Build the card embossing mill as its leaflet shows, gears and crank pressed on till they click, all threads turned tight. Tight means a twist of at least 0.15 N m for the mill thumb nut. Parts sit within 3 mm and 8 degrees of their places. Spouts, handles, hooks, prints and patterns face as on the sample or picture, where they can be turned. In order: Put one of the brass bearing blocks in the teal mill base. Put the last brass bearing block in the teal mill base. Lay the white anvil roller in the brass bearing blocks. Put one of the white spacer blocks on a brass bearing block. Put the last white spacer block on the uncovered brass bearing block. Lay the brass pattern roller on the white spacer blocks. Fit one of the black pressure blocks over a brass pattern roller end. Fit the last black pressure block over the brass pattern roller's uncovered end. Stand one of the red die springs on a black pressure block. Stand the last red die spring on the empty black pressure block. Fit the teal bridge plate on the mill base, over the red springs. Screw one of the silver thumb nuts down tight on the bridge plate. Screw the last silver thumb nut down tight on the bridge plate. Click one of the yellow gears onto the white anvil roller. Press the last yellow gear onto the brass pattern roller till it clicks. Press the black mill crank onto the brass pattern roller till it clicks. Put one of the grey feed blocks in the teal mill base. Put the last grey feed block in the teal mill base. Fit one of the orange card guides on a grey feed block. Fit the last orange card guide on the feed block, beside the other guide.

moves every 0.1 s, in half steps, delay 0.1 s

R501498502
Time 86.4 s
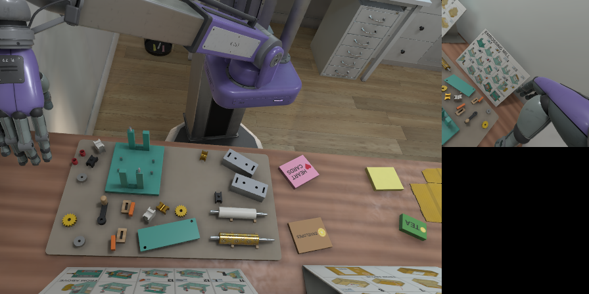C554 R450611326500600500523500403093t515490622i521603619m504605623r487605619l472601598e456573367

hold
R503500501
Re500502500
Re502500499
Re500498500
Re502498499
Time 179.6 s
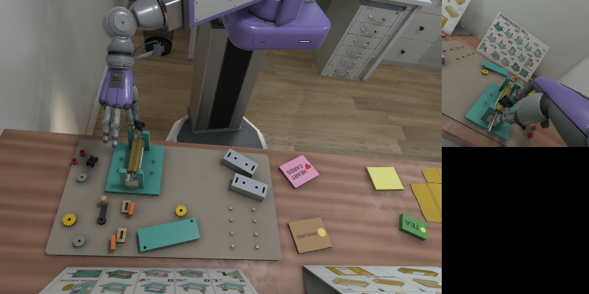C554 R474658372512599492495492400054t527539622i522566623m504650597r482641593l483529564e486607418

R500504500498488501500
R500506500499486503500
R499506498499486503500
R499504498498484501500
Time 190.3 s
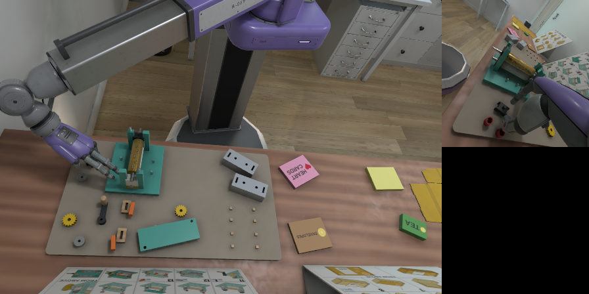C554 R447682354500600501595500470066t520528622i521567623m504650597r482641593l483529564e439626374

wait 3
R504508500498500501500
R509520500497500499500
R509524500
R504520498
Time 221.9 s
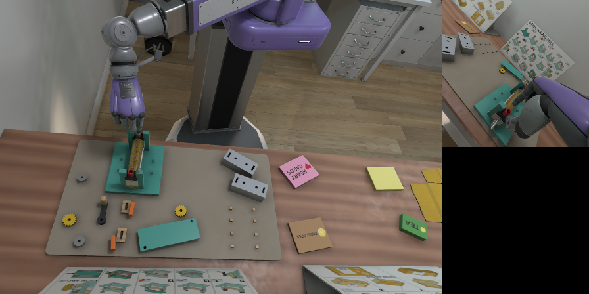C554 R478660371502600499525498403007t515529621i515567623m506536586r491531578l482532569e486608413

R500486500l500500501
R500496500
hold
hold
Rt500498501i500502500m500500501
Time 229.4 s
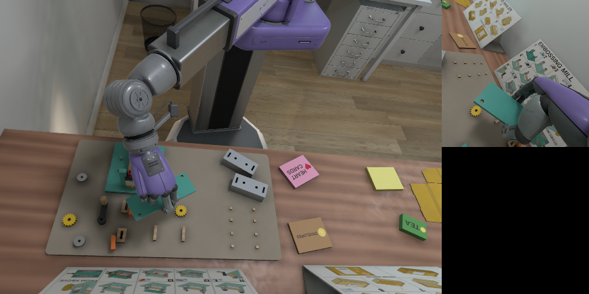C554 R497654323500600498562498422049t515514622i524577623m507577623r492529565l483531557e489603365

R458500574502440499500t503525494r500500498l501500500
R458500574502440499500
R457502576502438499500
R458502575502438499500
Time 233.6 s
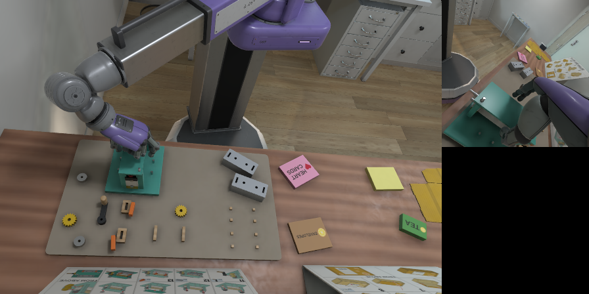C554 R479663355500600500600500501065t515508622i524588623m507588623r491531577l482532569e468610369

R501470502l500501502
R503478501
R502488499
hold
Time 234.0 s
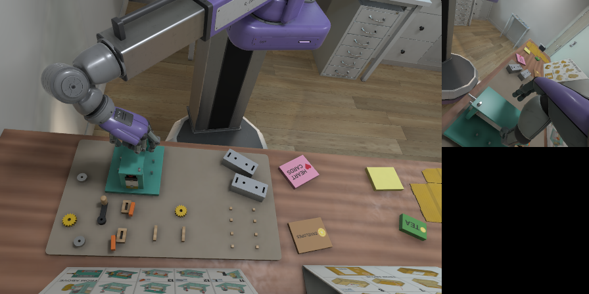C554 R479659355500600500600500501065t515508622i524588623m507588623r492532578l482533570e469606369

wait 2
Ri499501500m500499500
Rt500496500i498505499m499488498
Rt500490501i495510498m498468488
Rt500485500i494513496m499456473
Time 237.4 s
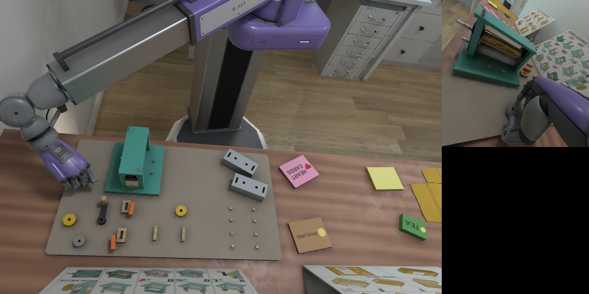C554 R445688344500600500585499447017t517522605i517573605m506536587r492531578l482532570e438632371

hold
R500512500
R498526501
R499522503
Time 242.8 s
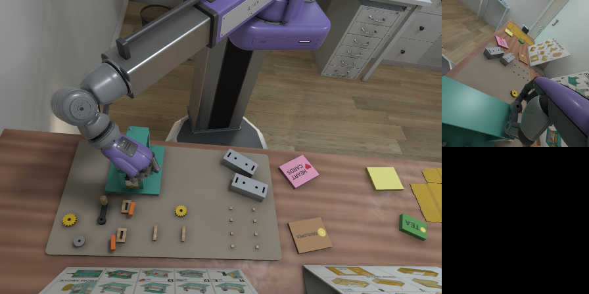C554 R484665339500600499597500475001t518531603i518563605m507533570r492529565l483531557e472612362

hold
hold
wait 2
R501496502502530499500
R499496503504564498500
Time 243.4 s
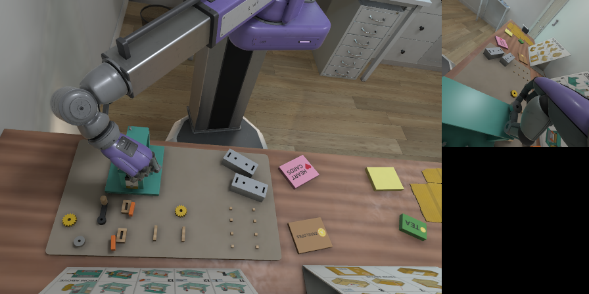C554 R484665339500600499596500473002t518531604i518563605m507533570r492529565l483531557e472612362

R497496504502592499500
R499496503500604500500
R500496504500612500500
R500496504500612500500
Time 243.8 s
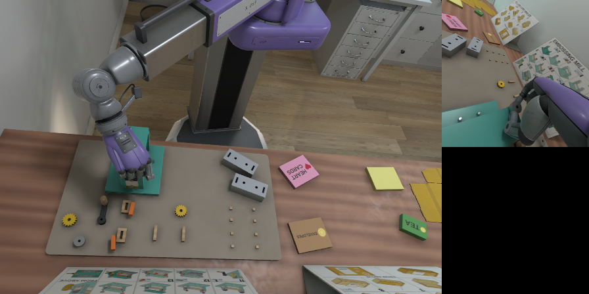C554 R483665339501600501551500414002t518531604i518564605m507533570r492529565l483531557e482611380

R500496504499612503500
R502498504499612503500
R502496504499610503500
R502496504499608503500
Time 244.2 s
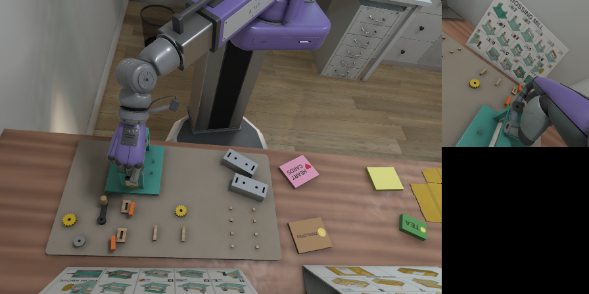C554 R483665340502600501475501403002t518531604i518564605m507533570r492529565l483531557e501611387

R504496503499606503500
R503498501501604502500
R503498501502606504500
R503496501502610504500
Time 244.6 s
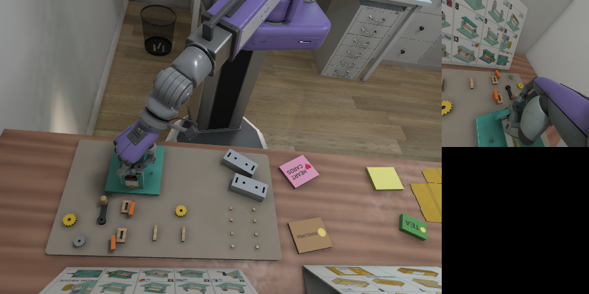C554 R483665341502600500421502439002t517531604i518563605m507533570r492529565l483531557e513611384

R502496499502612504500
R502496499501612502500
R502498499503612501500
R502498499503612501500
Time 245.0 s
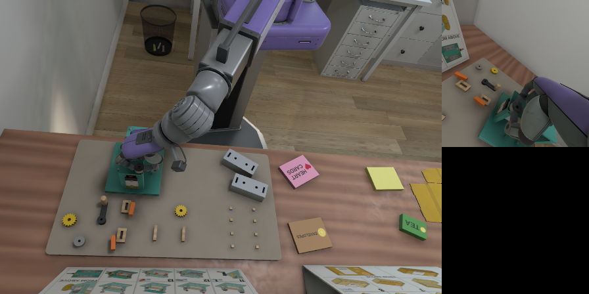C554 R484665341501600499403501523002t517531604i518563605m507533570r492529565l483531557e521611362

R501496497503612501500
R501496497504612500500
R501496497504604498500
R499496498504590498500
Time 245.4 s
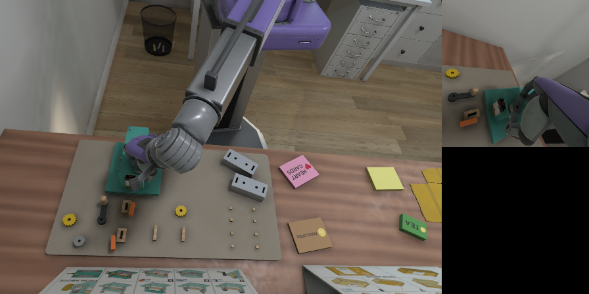C554 R484665340500600499440501580002t517531604i518563605m507533570r492529565l483531557e515612346

R500496500502558499500
R500496500502524499500
R500496500502506499500
hold
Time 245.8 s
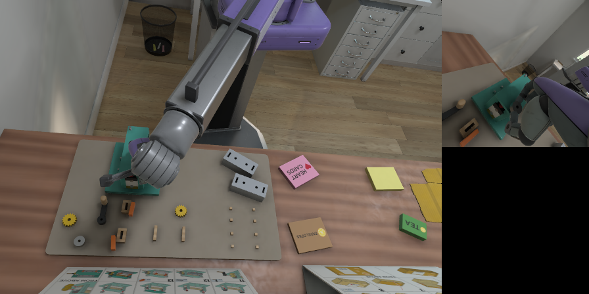C554 R485665340500600500470500595002t517531604i518564605m507533570r492529565l483531557e507612338

Ri501493497m500500499r500500498
R500496500500496500500t501503499i501497499r500500499
R500496500500492500500t500499500i500500499m500500501r500500501
R498496501500484500500i500501500m500500501r500500501
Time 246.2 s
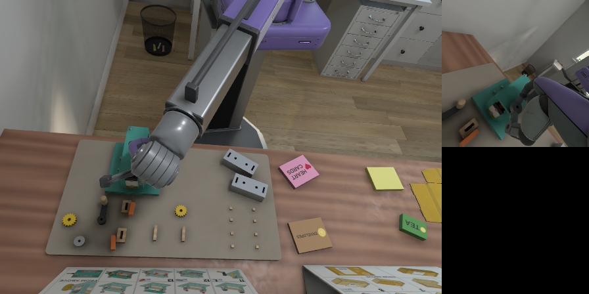C554 R485665340500600500469500595002t517531604i518564606m507533570r492529564l483531557e507612338

R498498501500474500500t500499500
R499498503500454500500t500499500i500501500r500500499
R501498502500432500500t500498500i500501500
R502498504499408498500t499494501i499506500m500500502r500500501l500500502
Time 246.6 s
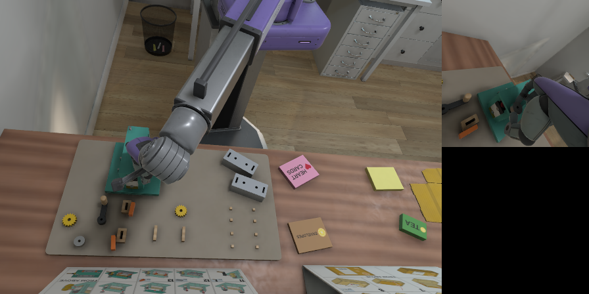C554 R484665340500600500446500584005t517529605i518566606m507533571r492529565l483531557e511612341

R500498504500392500500t499493499m500501508r500500505
R498498505498380501500t500497499m500502509r499502509l500500509
R499500503498376501500t501500499i500500499m500502509l500500506
R499500503498378501500m500503508r499502507l500501509
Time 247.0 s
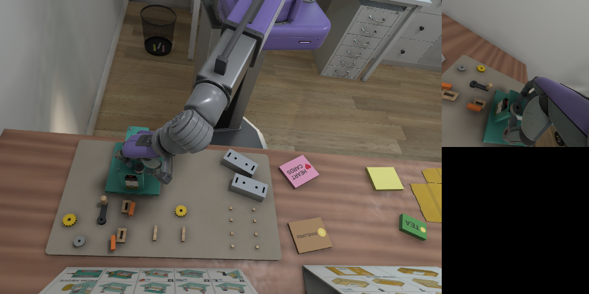C554 R484665340501600501403501522014t516524604i517572606m507534578r492529572l483531562e520611358

R498498501498378501500m500501506r500501503
R498496501497382499500m500501505r500501503l500501506
R498498501497388499500m500501503l500501502
R496498502496392500500r500500501l500501502
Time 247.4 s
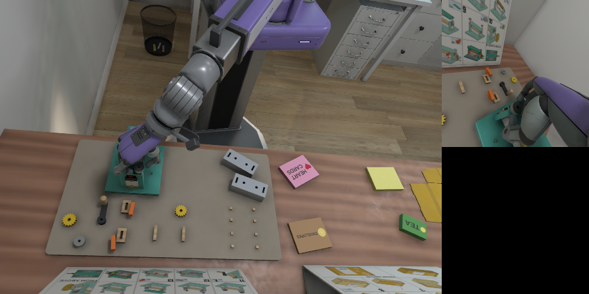C554 R484665340501600502425502434013t517525604i517571605m507535586r491531578l482532569e514610382

R496498500496394500500l500501502
R497498499497394499500
R498498496498386496500
R500498496498380496500l500500501
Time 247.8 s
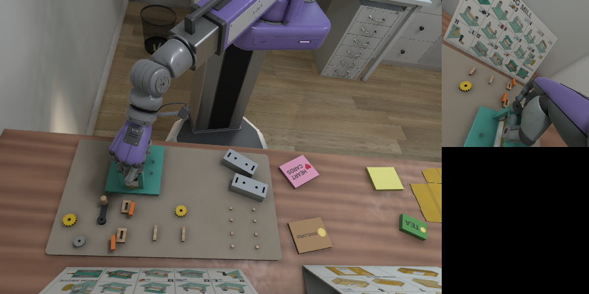C554 R483665340499600502492502400013t517525604i517571605m507536587r491531579l482532570e498611387

R500496496498378496500
R501496497498376496500
R501498497498376496500
R502498499500376496500
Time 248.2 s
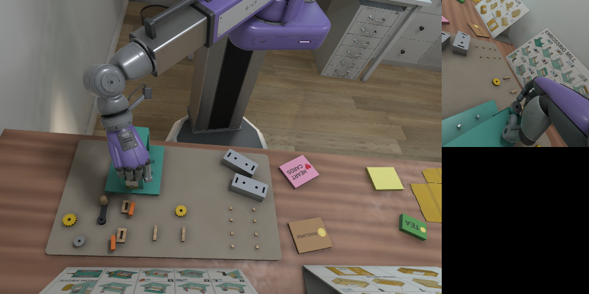C554 R483665339499600500571501430013t517525604i517571605m507536587r491531579l482532570e478611375

R502498499501378497500
R504498498501380497500
R504498498503394496500
R503496501504414498500
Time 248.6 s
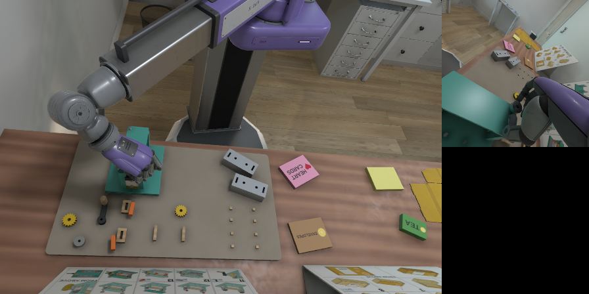C554 R484665339500600499600500505013t517525604i517571605m507536587r491531579l482532570e472612354

R503496501502452499500
R503498501502482499500
R500498500
hold
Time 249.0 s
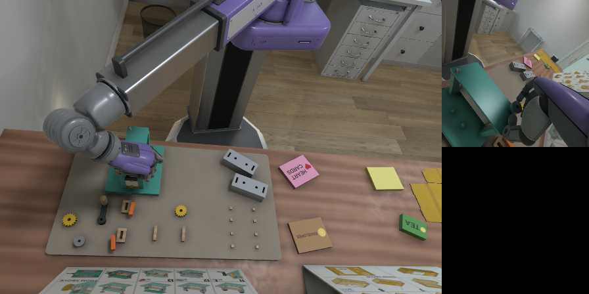C554 R484665339500600500596500526013t517525604i517571605m507536587r491531579l482532570e473612348

Rt500502500i500498500
R501498502500506500500t500505500i500496500
R501498502500512500500i500496500
R499498503500522500500i500495500
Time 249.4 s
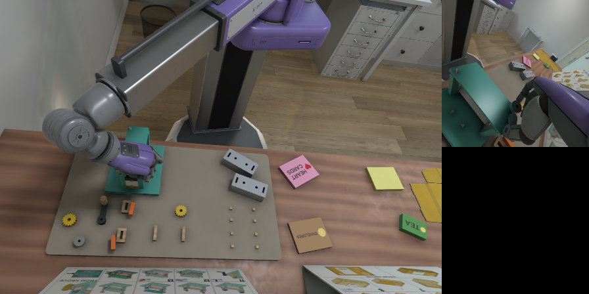C554 R484665339500600500597500524009t517528604i517568605m507536587r491531579l482532570e473612349

R499498503500534500500t500502500i500495500
R501498502500554500500i500500499
R501500502500576500500t500502500i500501500
R499500503500598500500t500499499i500497498
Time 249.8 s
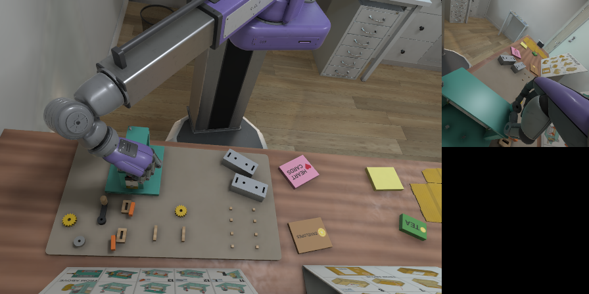C554 R484665339500600501599500485006t517530604i518567605m507536587r491531579l482532570e471612359

R499498503500614500500t501502498i501493498m500499497r500499496l501500498
R499498503498622501500t501505497i502491496m500498496l501499496
R499498503499622503500m500498496r500499496l502499496
R498498505499622503500t500507498i501492497m500498496r500499496l502499496
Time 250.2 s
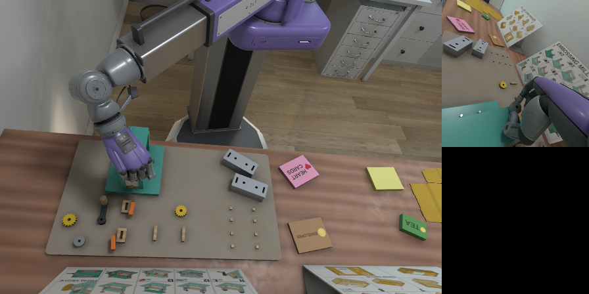C554 R483665339500600501556501417004t518530603i518564605m507535583r491531576l483531567e481611378

R500500504499624503500m500498496r500499496l501499496
R500500504499622503500m500498496r500499496l501499496
R500498504499618503500m500499496r500499496l501499496
R502498504499612503500m500499496r500499496l501500497
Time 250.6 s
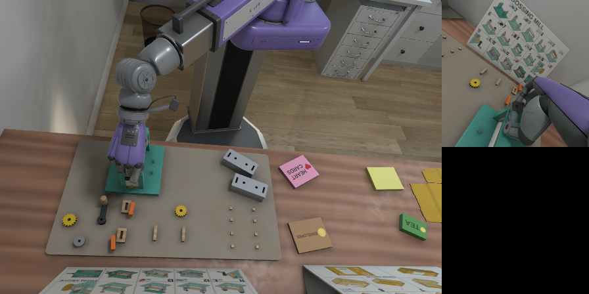C554 R483665340501600502473502404003t518530604i518564605m507533579r492529572l484530562e501611387

R504500503499606503500m500499496r500499496l500500497
R503500501500608504500m500499496r500499496
R503500501500610504500m500499496r500499496l500501498
R501500502502612504500r500500496
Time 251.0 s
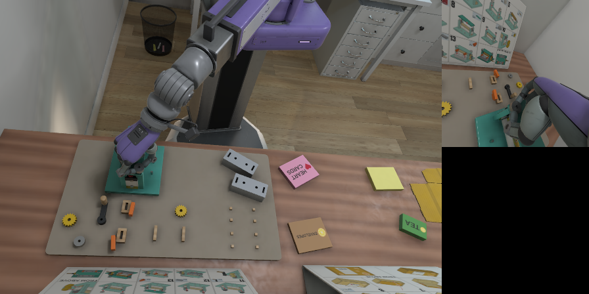C554 R484665341502600500414501449002t518530604i518564605m507532574r492528568l483530558e516611380

R500500500502618504500m500500497l500501499
R502500499504622503500
R502500499504624503500m500501498r500500497
R502500499503622501500
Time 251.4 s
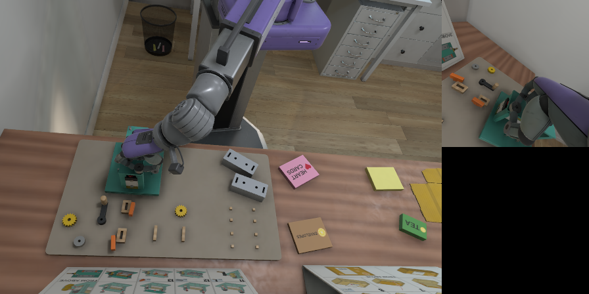C554 R484665341501600499405501532002t518530604i518564605m507532571r492528566l483531557e521611359

R499500498503622501500
R499500498504614500500
R499500498504598500500
R498500501504570498500
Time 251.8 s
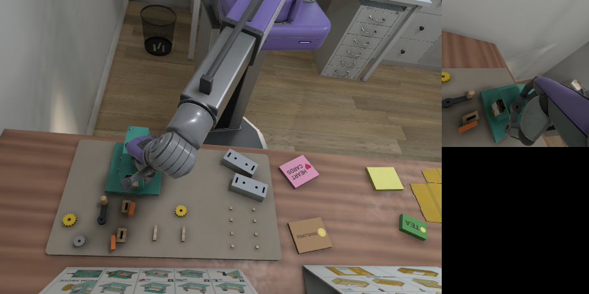C554 R485665340499600499456500590003t517530604i518564605m507532570r492528565l483531557e510612340

R498498501504536498500
hold
hold
R499500503500496500500t501505497i501494497
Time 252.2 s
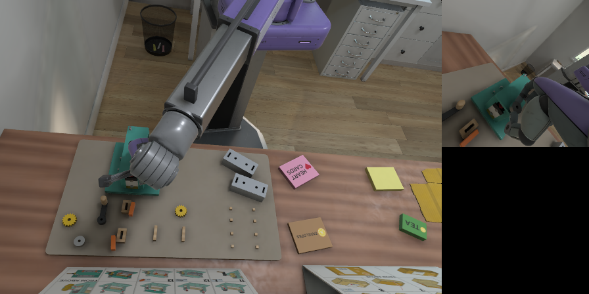C554 R485665340500600500471500596003t517530604i518564605m507532570r492528565l483531557e506612337

R499498503500490500500t500502499i500498499r500500499
R499498503502478499500t500499500i500501500r499500500l499500500
R498498501502468499500r499500500l500500499
R499500503500446500500t500498500i500501500r500500499l501500500
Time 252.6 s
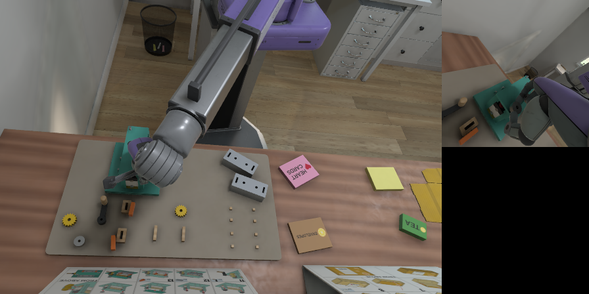C554 R484665340500600501458499591004t517530604i518565606m507532570r491528565l482531556e509612339

R499500503499426498500i500501500r501500500l501500500
R500498504499402498500t499496500i499503500
R500498504500388500500t499494500i499505500m500501505r500500503l500500502
R500498504498378501500t499495501m500502510l500500508
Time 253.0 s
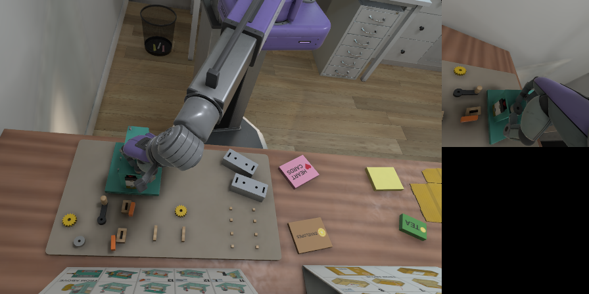C554 R484665340501600501412501548009t517526604i517568606m507532571r492528565l483531556e519611353

R499498503498376501500t500499500i500502500m500502511r499502507l500499509
R497498504498376501500m499503510r499501506l499501507
R499498503498380501500m499502507l500501504
R498498501497384499500m500501503r500501503l500501502
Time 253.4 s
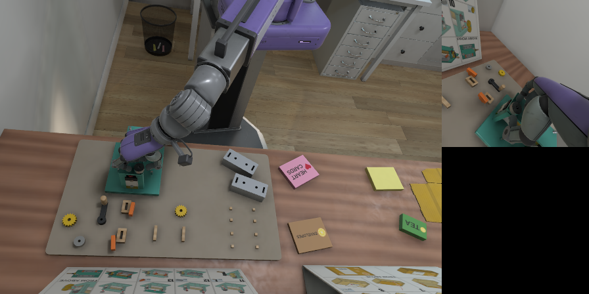C554 R484665341501600502407502463013t517524604i517571606m506535584r491529573l482531565e519611376

R498498501497390499500m500501503r500501503l500501503
R497498499497392499500r500501503
R497498499497392499500r500501503
R497498499497392499500l500501502
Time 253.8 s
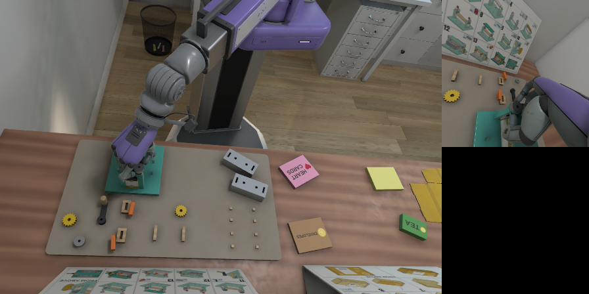C554 R483665340500600502459502409013t517525604i517570606m506536586r491530577l482532567e505611387

R499498498496384497500l500500503
R498496496496378497500l500500503
R500496496498378496500
R501498497498376496500
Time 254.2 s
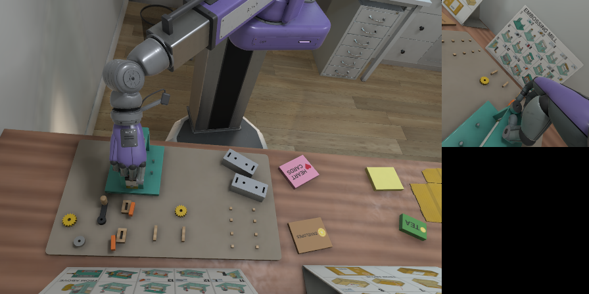C554 R483665340499600501540501408013t517525604i517570606m506536586r492531578l482532570e486611382

R503498496500376496500
R502498499501374497500
R502498499501376497500
R504498498501384497500
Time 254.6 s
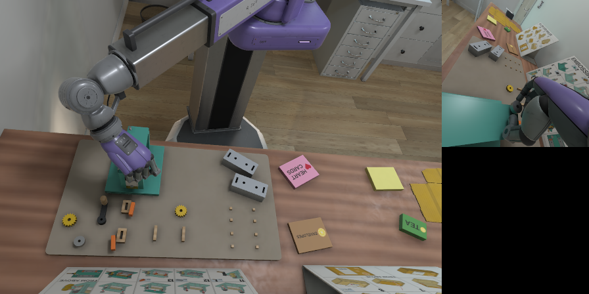C554 R483665340499600500596501473013t517525604i517570606m506536586r492531578l482532570e472612363

R504498498503400496500
R503496501504424498500
R501496502502460499500
hold
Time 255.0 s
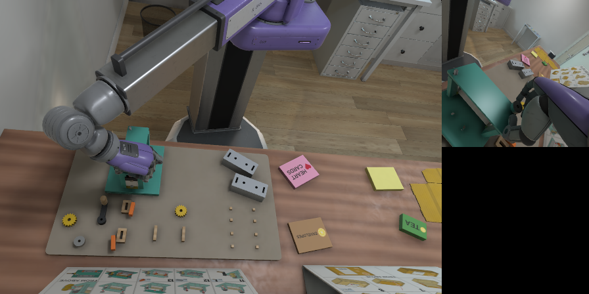C554 R484665339500600500597500524013t517525604i517570606m506536586r492531578l482532570e472612350

hold
R502498499502506499500t501501500i500498500
R502498499502510499500t501505500i501495499
R501498502500520500500i501495499
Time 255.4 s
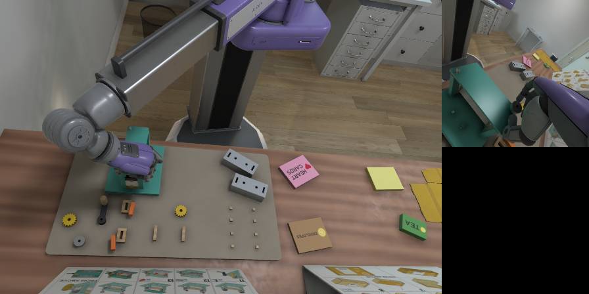C554 R484665339500600501597499523011t517526604i518569606m506536586r492531578l482532570e472612349

R501498502500532500500i500495499
R501498502500554500500t500502500i499500500
R498498501500574500500t500502500
R499498503498596501500t500499499i501498499
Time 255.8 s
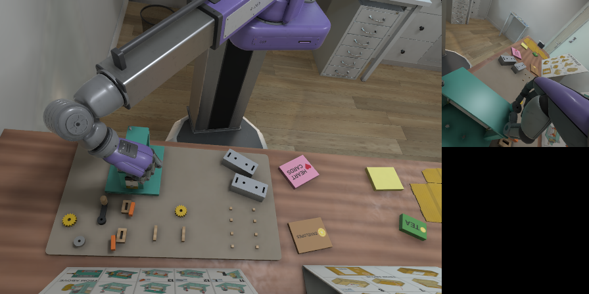C554 R484665339500600501600500494007t518529604i518567605m506536586r492531578l482532570e471612354

R499498503499610503500t500501498i501494497m500499497r500499497l501500498
R499498503499622503500t501505497i502491496m500498496r500499496l502499496
R499498503498624501500i501492497m500498496r500499496
R500498504498622501500t500506498i501492497m500498496r500499496l502499496
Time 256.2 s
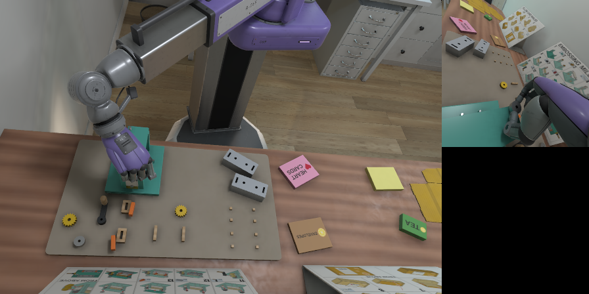C554 R483665339500600501557501418004t518530603i519564604m506534583r492530575l483531567e481611378

R500500504499622503500m500498496r500499496l502499496
R500500504499620503500m500499496r500499496
R502500504499616503500m500499496r500499496l501499496
R502500504499612503500m500499496r500499496
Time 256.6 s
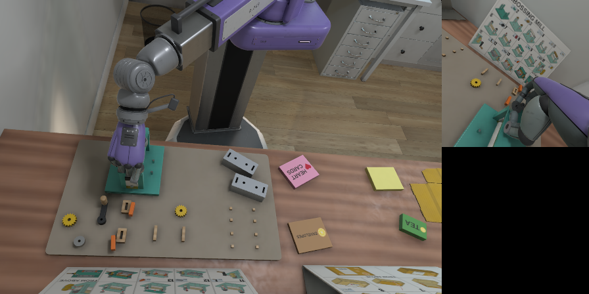C554 R483665340502600502476502403002t518531603i518564605m506533578r492529572l484530562e500611387

R504500503500610504500m500499496r500499496l500500497
R503500501500608504500m500499496r500499496
R503500501500608504500
R502500499502612504500m500500497r500500496l500501498
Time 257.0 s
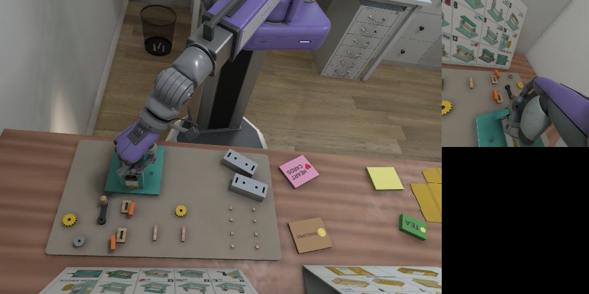C554 R484665341502600500415502447002t518531603i518564605m507532574r492528568l483530559e516611380

R502500499502618504500
R500500500502622504500
R500500500504624503500m500501498r500500497
R499500498504624500500
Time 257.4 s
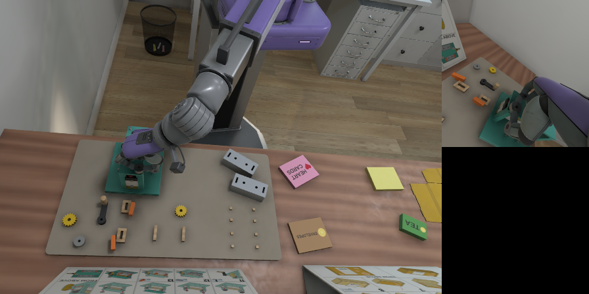C554 R484665341501600499405501530002t517531604i518564605m507532572r492528565l483531557e521611359

R499500498504622500500
R499500498504616500500
R500500500504600500500
R500500500504574500500
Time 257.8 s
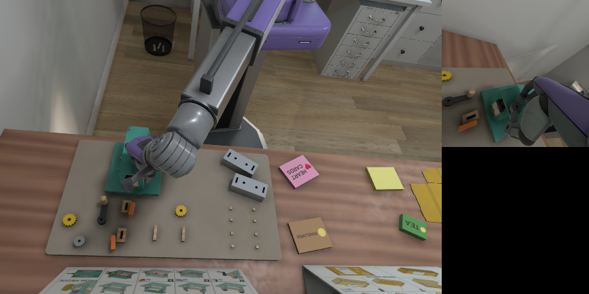C554 R485665340500600499448501586002t517531604i518564605m507533570r492528564l483531557e513612344

R498498501502538499500
R498498501502512499500
hold
hold
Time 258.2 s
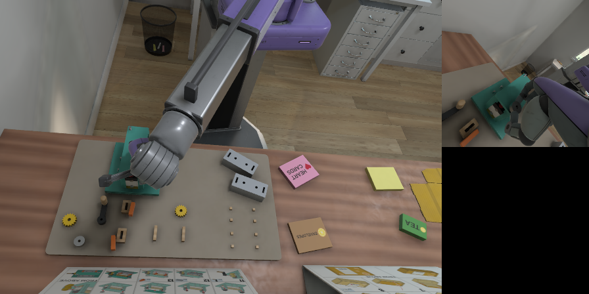C554 R485665340500600500471500596002t517531604i518564605m507533570r492528564l483531557e506612337

R499500503502494499500t501503499i501495498
R499498503502490499500t500501500i500499500r500500499
R499498503502480499500t500499500i500501500r499500500
R499500503500468500500r499500500
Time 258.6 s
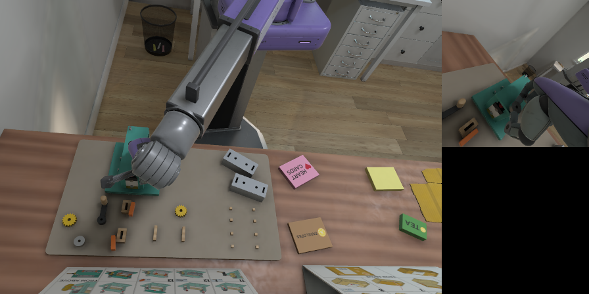C554 R485665340500600501464499593003t517531604i518565606m507533570r492528565l483531557e508612338

R499500503500446500500t500498500i500501500r500500499
R499498503499426498500t500498500i500501500r501500500
R499498503499404498500t499495500i499505500
R500500504500386500500t499494500i499505500m500501507r500500503l500500506
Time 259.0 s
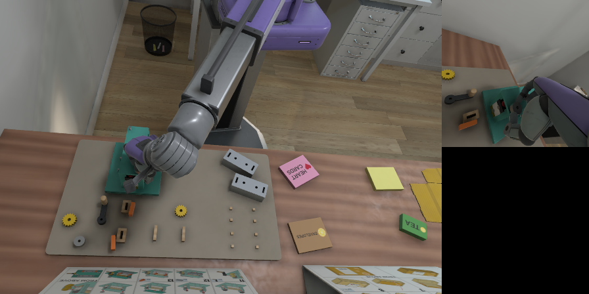C554 R484665340501600500424501565007t517528604i518567605m507533570r493528565l483531557e516611348

R500500504498378501500t500496500m500502509r499502509
R499498503498376501500t501499500i500501500m500502509l499501510
R497496504498376501500m500503508r499501505l499501506
R499498503497380499500m500502505r499501503l500501505
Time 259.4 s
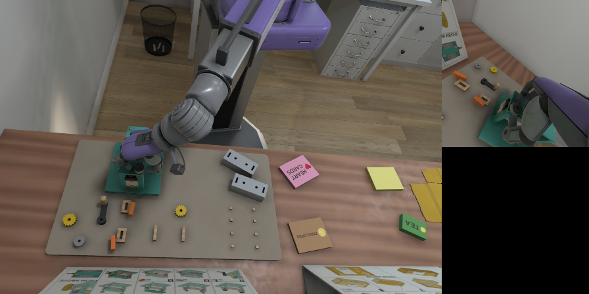C554 R484665340501600502401501484013t517524604i517571606m507535580r492530574l482531566e520611370

R498498501497382499500t500501500r500501503
R497498499497388499500m500501502r500501503l500501502
R497498499497394499500m500500502r500501502l500501502
R497498499497394499500l500501503
